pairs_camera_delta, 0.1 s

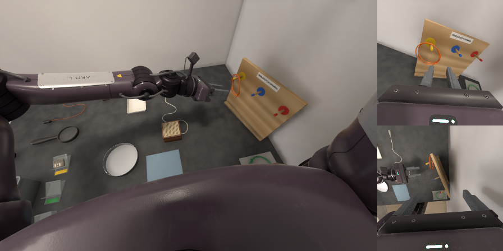R 263 -272 230, 0 50 86, 98 -19 11, 110. L 128 -133 476, 92 -2 40, 31 64 -70, 30. Base. Camera 1329, 0 -50 -86

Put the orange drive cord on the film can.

R: position x=+0 y=+0 z=+0 | L: position x=+13 y=+0 z=+8 rotation rx=+5.9 ry=+4.2 rz=-0.7
